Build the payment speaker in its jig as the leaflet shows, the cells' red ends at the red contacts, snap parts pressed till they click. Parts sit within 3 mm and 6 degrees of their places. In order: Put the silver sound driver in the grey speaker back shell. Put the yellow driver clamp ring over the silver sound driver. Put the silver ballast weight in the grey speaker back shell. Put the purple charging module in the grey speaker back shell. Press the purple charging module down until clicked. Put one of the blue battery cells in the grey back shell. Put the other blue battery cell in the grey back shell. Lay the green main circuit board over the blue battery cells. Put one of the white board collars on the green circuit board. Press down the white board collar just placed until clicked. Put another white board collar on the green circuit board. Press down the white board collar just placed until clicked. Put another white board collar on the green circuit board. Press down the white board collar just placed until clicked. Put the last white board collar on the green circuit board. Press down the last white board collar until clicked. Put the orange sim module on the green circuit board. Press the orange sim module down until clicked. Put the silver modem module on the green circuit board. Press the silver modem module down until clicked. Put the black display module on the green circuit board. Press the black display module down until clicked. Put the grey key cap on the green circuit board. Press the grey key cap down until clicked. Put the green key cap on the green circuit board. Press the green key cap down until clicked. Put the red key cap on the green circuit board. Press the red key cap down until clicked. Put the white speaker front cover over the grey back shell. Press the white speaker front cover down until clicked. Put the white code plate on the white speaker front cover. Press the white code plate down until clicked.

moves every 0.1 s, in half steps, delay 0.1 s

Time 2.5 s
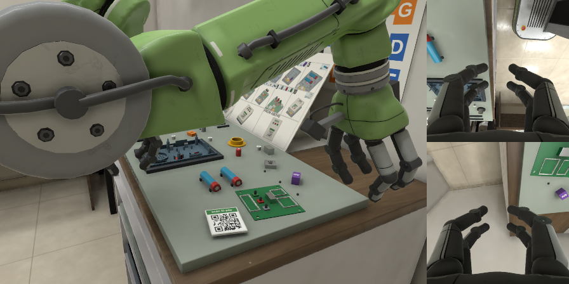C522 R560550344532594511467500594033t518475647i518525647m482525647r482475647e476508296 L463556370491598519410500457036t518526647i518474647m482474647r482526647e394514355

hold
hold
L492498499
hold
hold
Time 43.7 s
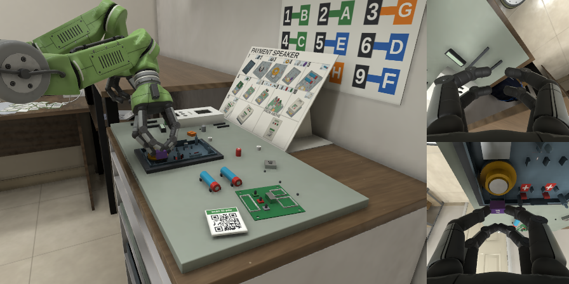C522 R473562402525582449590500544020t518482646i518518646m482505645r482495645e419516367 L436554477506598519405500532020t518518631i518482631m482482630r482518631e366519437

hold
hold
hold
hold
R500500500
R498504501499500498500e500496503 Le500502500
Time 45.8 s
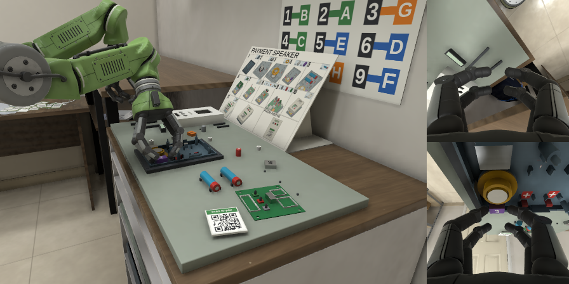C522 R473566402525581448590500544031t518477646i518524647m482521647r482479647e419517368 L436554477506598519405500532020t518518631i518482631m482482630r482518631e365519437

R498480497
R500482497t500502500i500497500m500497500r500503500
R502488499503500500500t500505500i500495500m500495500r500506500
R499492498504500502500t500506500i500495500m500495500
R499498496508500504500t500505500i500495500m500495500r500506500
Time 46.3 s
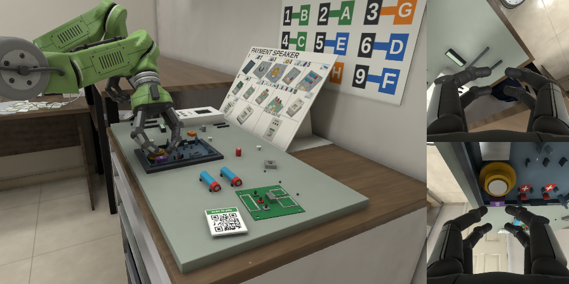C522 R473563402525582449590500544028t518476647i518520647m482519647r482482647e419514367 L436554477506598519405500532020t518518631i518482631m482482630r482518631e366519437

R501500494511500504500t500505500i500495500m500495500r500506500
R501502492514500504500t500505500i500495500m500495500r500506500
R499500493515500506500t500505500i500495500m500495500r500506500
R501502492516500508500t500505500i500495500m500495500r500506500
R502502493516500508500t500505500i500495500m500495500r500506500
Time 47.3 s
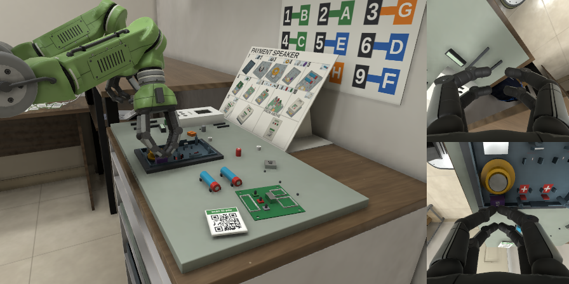C522 R474564400515594469590500544000t518492647i518506647m482507648r482493648e417519360 L436554477506598519405500532020t518518631i518482631m482482630r482518631e366519437

R499504498t500505498i500492497m500491496r500509496
R498508497t500505497i500491496m500490495r500510495
R496510495t500504498i500493497m500492497r500508497
R495516494t500509496i500486494m500485493r500515493
R494522492t500515492i500478488m500477487r500523487
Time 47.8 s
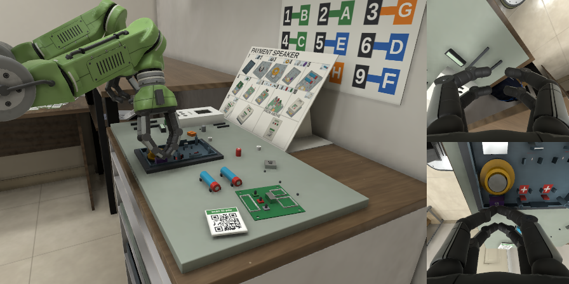C522 R474564400516594470590499544000t518493646i518505646m482506647r482494647e417520360 L436554477506598519405500532020t518518631i518482631m482482630r482518631e366519437

R495526491t500516492i500476487m500475486r500525486
R495528491
Ri500477488
hold
hold
R497518492
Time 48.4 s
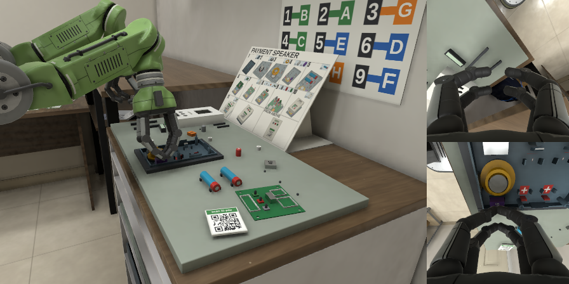C522 R474565400516594471590498544000t518494646i518504646m482505647r482495647e417521359 L435554477506598519405500532020t518518631i518482631m482482630r482518631e366519437

R499508496
R505498493494500502500
R516490488494500499500t500514492i500478488m500476486r500524486
R536482474492500496500t500508495i500486492m500485491r500515491
R555480460489500496500t500495499i500503498m500502497r500498497
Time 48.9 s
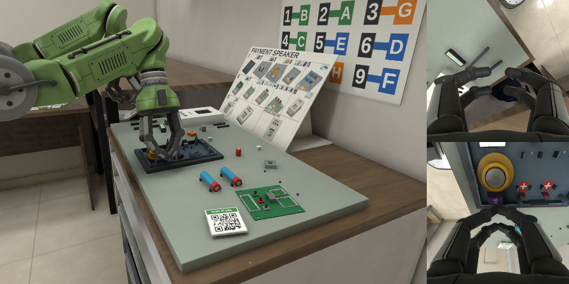C522 R477564398516594469590500544000t518494646i518504646m482505647r482495647e418520360 L436554477506598519405500532020t518518631i518482631m482482630r482518631e366519437

R572488446487500493500t500487501i500515501m500514500r500486500
R583496437485498491500t500487501i500517501m500515500r500485500
R578502441487498493500r500488501
R566504451488500494500
R544506468491500495500
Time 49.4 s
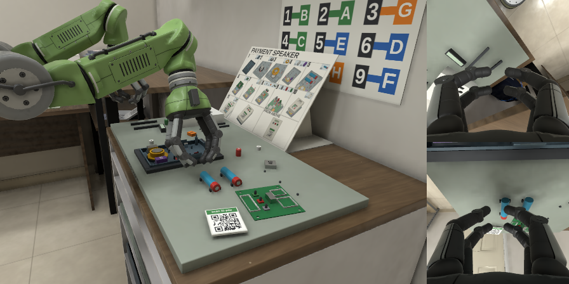C522 R498562384521588457590500544025t518479647i518520646m482520646r482480646e426520362 L436554477506598519405500532020t518518631i518482631m482482630r482518631e366519437

R524506481
R508502491
hold
hold
hold
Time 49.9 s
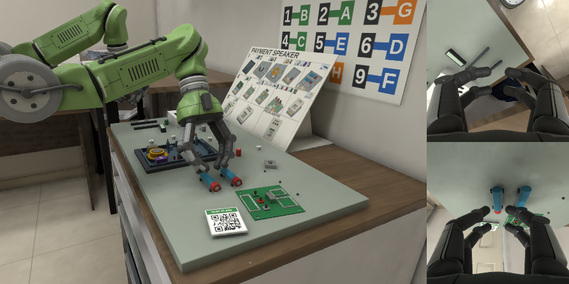C522 R501563381522587456590500544026t518479647i518521646m482521646r482480646e427521363 L436554477506598519405500532020t518518631i518482631m482482630r482518631e365519437

R499506498
R499514498
R497520500
R497524500499502498500t500503500i500498500m500499500r500502500
R497522500t500505500i500496500m500496500r500504500
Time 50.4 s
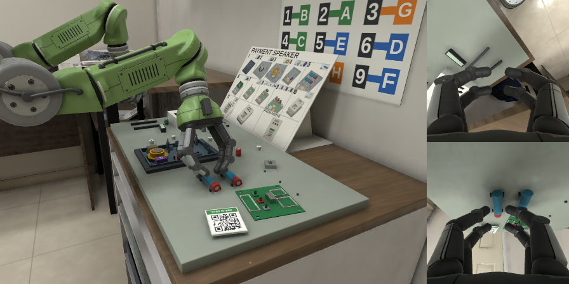C522 R501567381522587455590500544025t518480647i518521646m482520646r482480646e427523363 L436554477506598519405500532020t518518631i518482631m482482630r482518631e365519437

R500516500500500500500i500496500r500504500
R500508500t500505500i500496500r500504500
Rt500505500i500496500m500496500r500504500
Rt501500500i500496500r500504500
Ri500501500m500496500r500505500
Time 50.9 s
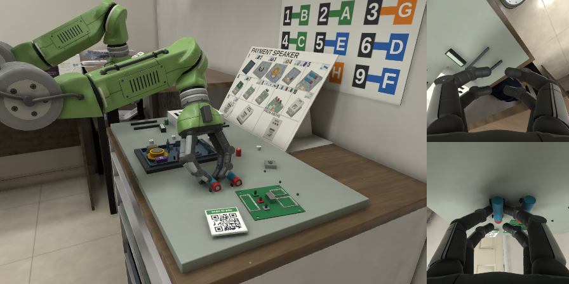C522 R501569381522587455590500544015t518485647i518517647m482516646r482485646e427524363 L436554477506598519405500532020t518518631i518482631m482482630r482518631e365519437

Rt500499499m500496500r500505500
Ri500501500
Rm500496500r500505500
Rm500496500r500505500
Rm500496500r500505500
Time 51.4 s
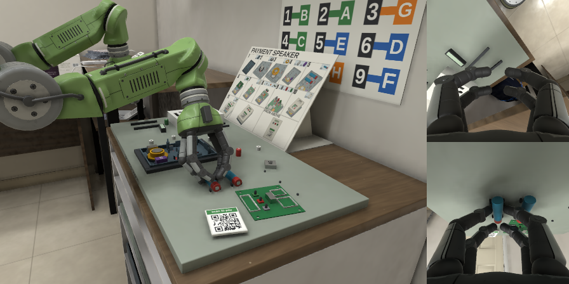C522 R501569381522587455590500544017t518484646i518517647m482511646r482492647e427524363 L436554477506598519405500532020t518518631i518482631m482482630r482518631e366519437

Rt500499500m500496500
Rm500496500
Rt500501500i500498499m500499499r500502499
Rt500506498i500491497m500493496r500509496
Rt500511496i500484493m500485492r500517491
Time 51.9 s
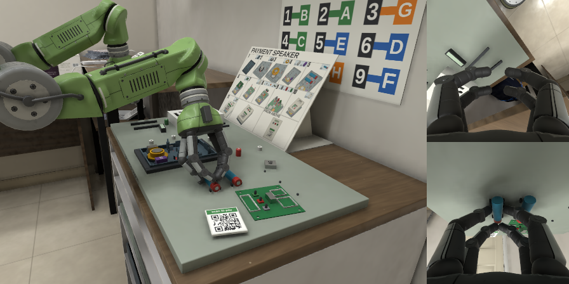C522 R501569381522587455590500544015t518484646i518516646m482508646r482495647e427524363 L436554477506598519405500532020t518518631i518482631m482482630r482518631e365519437

Ri500485494m500486493r500516492
Rm500486493
Rt500510496m500485493
R499496498r500515492
R499488498i500486495r500516492
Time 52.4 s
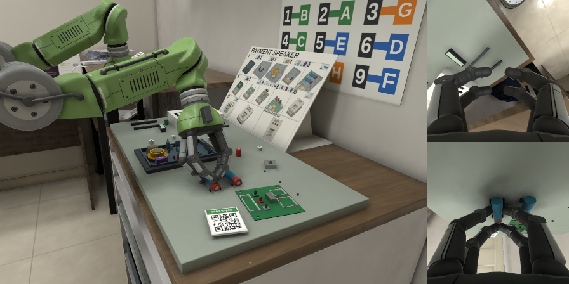C522 R501569381522587455590500544013t518485646i518514645m482507646r482496646e427524363 L436554477506598519405500532020t518518631i518482631m482482630r482518631e365519437

R497478500t500511496m500484493
R492464509i500485494m500484492r500517491
R486456521i500484494m500483492
R475454540t500511495i500483493
R465460558t500512495r500518490
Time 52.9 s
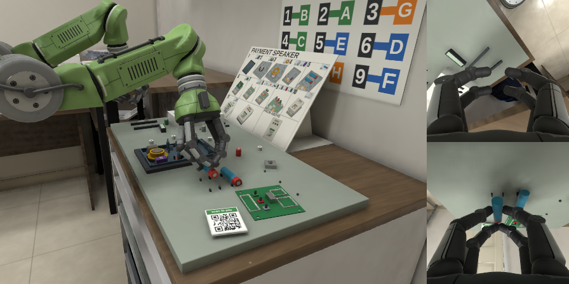C522 R499560386522587455590499544012t518486646i518514646m482507646r482496646e427520364 L436554477506598519405500532020t518518631i518482631m482482630r482518631e365519437

R452476578m500482491
R446490593t500513494i500482492m500481490r500520489
R443496599i500481492
R445498594m500480490
R454504577
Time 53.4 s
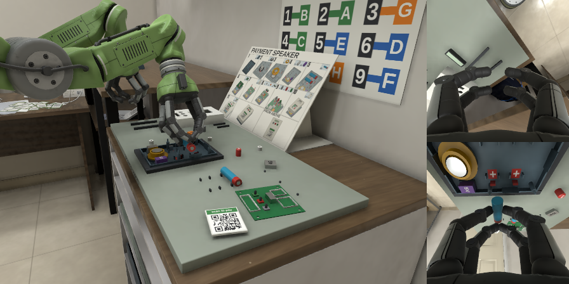C522 R485557409523586455590500544012t518486646i518514646m482507646r482496646e427514375 L436554477506598519405500532020t518518631i518482631m482482630r482518631e365519437

R463512557
R476520534
R488526517
R495524507
R497518500
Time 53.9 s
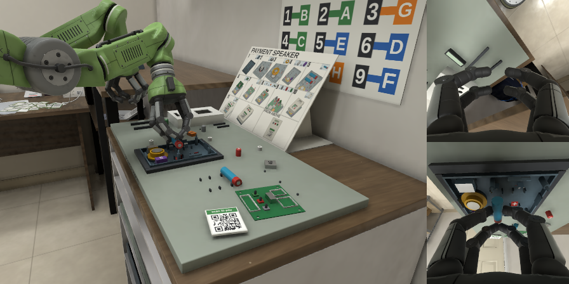C522 R479563418522586455590500544012t518486646i518514646m482507646r482496646e427516380 L436554477506598519405500532020t518518631i518482631m482482630r482518631e365519437

R500508497
hold
hold
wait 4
R496502498497498500500
R496504498493498498500
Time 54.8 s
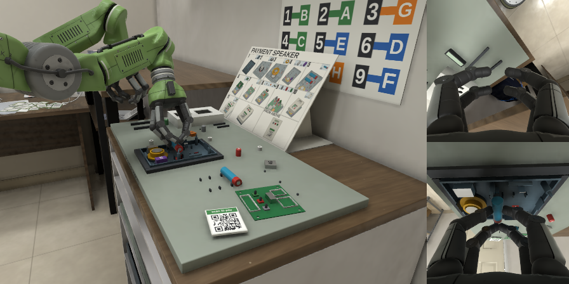C522 R479564418522587455590500544012t518486646i518514646m482507646r482496646e426517380 L436554477506598519405500532020t518518631i518482631m482482630r482518631e365519437

R496508498
R497512500496500498500e500500503
R499514498e500502503
R499512498t500510496i500485494m500485493r500516492e500504500
R499510498t500503499i500495499m500495498r500505498e499506498
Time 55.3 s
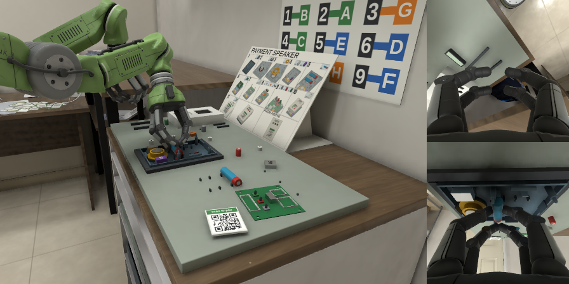C522 R479566418524584452590500545012t518486646i518514646m482507646r482496646e426517381 L436554477506598519405500532020t518518631i518482631m482482630r482518631e365519437

R497508500t500499500i500501500m500501500r500499500
Rt500499500i500501500m500501500r500499500
Rt500498500i500502500m500502500r500499500
Rt500498500i500502500m500502500r500498500
Rt500496500i500503500m500503500r500497500
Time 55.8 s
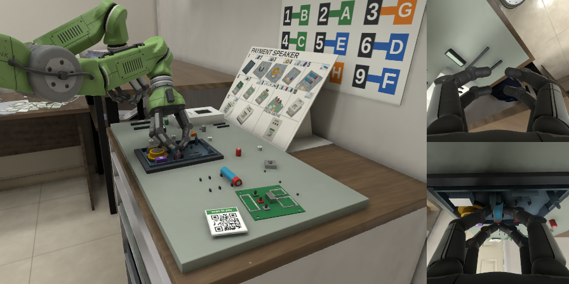C522 R479568418524584452590500545017t518484646i518517646m482509646r482494647e426518381 L436554477506598518405500532020t518518631i518482631m482482630r482518631e365519437

Rt500496500
Rt500495500i500500499
R498498497i500498499r500499499
R499490496
R501480494t500496501i500499500
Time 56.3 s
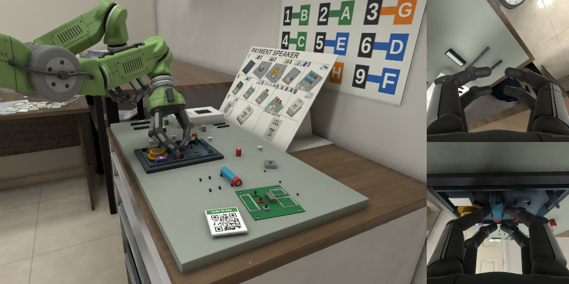C522 R479568418524584452590500545020t518481645i518518646m482512646r482491646e426518381 L436554477506598518405500532020t518518631i518482631m482482630r482518631e365519437

R509468485
R521460476501500502500i500502501m500508500r500493501
R539460459t500501501i500503501r500489501e511472481 Le501502502
R555466444503500500500t500502501e514480476
R570478430m500504500
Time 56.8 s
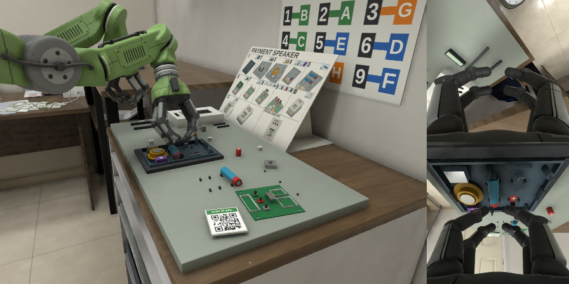C522 R485559412523585453590501545025t518478646i518519646m482518646r482484647e428512377 L436554477506598519405500532020t518518631i518482631m482482630r482518631e366519437

R578492418503502500500t500501500r500497500
R580502417i500501500
R576506422503500500500
R565514434
R550522448502500499500
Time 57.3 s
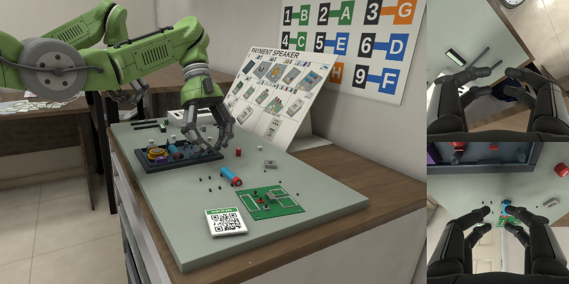C522 R506559393522587455590500544024t518480647i518520647m482520646r482480647e435516371 L436554477506598519405500532020t518518631i518482631m482482630r482518631e366519437

R531522468
R516516482
hold
R500500497
hold
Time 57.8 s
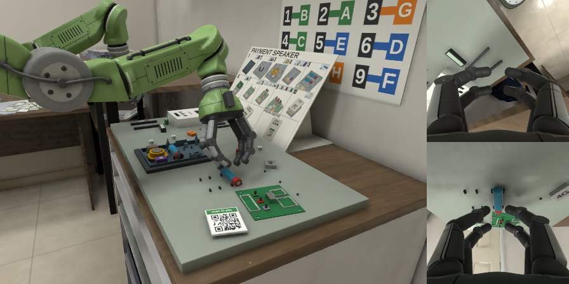C522 R512563387522587455590500544025t518480647i518521647m482521646r482480647e437519369 L436554477506598519405500532020t518518631i518482631m482482630r482518631e365519437

hold
R498506501
R500512503501500502500
R500520503
R498524501t500503500i500497500m500498500r500503500
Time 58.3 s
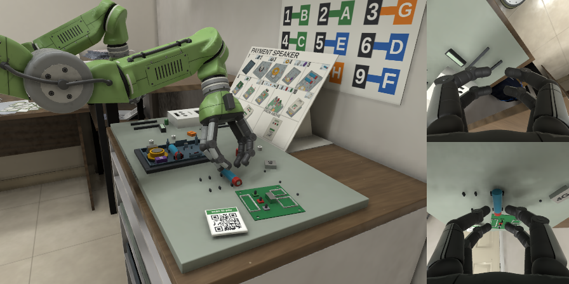C522 R513565387521587456590500544025t518480647i518521647m482521646r482480647e437519370 L436554477506598519405500532020t518518631i518482631m482482630r482518631e365519437

R497522500t500505500i500495500m500496500r500505500
R499516498t500505500r500505500
Rt500505500i500495500m500496500r500505500
R499502498t500505500i500495500m500496500r500505500
Rt500500499i500500499m500496500r500505500
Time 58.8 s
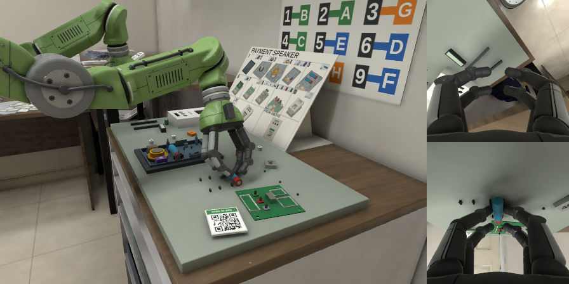C522 R513569387521587456590500544015t518485647i518516647m482516646r482486647e437521369 L436554477506598519405500532020t518518631i518482631m482482630r482518631e365519437

Rt500500499i500500499m500496500r500505499
Rm500496500r500505500
Rm500496500r500505500
Ri500501500m500496500r500504500
Rm500496500r500504500
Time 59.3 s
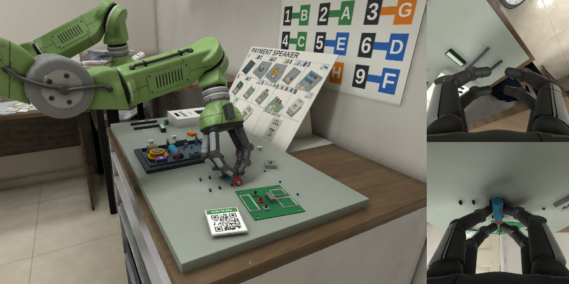C522 R513569387521587456590500544016t518484647i518517646m482510646r482493647e437521369 L436554477506598519405500532020t518518631i518482631m482482630r482518631e366519437

Rm500495500r500503500
Rm500495500
Rt500503499i500496499m500496498r500505498
Rt500507498i500490497m500491495r500511495
hold
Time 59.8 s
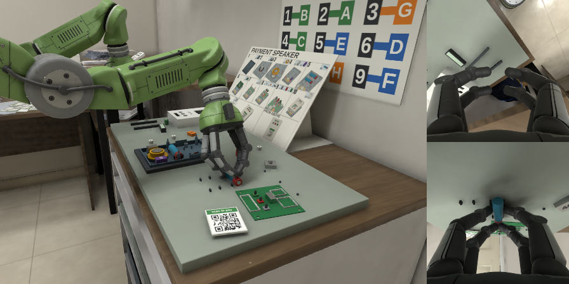C522 R512569387521587456590500544014t518486646i518516646m482507646r482495647e437521369 L436554477506598519405500532020t518518631i518482631m482482630r482518631e365519437

R499498498t500507498m500491496
R499494498i500491497r500510495
R499486498t500507497i500490497m500490496r500511495
R498478501t500507497
R493466508i500489496m500489495r500511494
